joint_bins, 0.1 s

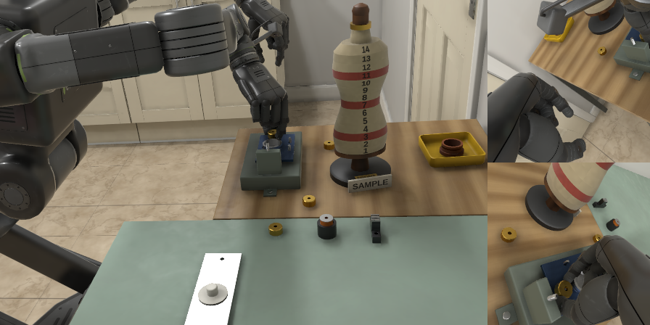R joints 103 -2 -102 92 71 -108 142, 465 37 59, 0 0 -100, 65 -76 0, 8, tips 13 31 124, 15 65 125, 6 44 64, -9 41 57, -22 41 51. L joints 111 74 -96 126 81 -59 25, 450 246 138, 0 0 -100, -86 51 0, 18, tips 15 -24 125, 16 -70 126, 6 -44 74, -10 -41 66, -22 -39 60. Torso joints 185. Base. Camera 559 -919 518, -15 86 -48, 99 11 -10

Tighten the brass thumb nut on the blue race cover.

128 131 129 134 122 131 120 27 128 127 128 128 129 128 128 128 128 128 128 128 128 128 128 128 128 128 128 128 128 128 48 128 128 128 128 128 128 128 128 128 128 128 128 128 128 128 128 128 128 128
